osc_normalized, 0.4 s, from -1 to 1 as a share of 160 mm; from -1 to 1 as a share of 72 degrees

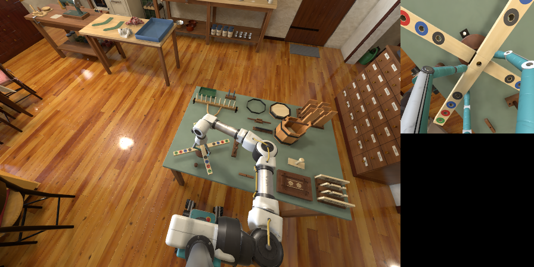R 516 99 900, 0 -1 -100, 45 -89 0, 77, tips 0 -5 197, 57 33 200, -56 32 200. Base. Camera 59 10 1906, 50 11 -86, 20 -98 0

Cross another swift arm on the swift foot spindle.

[0.002, 0.000, -0.054, 0.000, 0.000, 0.000, 0.28, 0.000, 0.000, 0.000, 0.000, 0.000, 0.000, 0.000, 0.000, 0.000, 0.000, 0.000, 0.000]
